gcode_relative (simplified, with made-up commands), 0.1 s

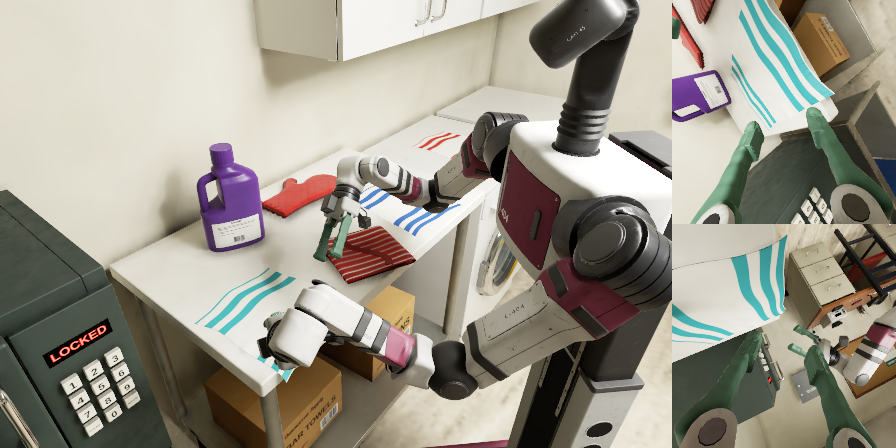R 436 -176 142, 36 74 -57, -47 67 58, 55. L 545 29 97, 22 -67 -71, -24 67 -71, 55. Camera 471 628 727, -6 -84 -54, -100 8 -2

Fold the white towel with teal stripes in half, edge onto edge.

T1 G91 G1 X-12.5 Y4.6 Z-10.6 A4.4 B4.6 C-4.2 S55.0
T2 G91 G1 X-4.0 Y5.5 Z-5.8 A-1.5 B-0.6 C0.2 S54.8
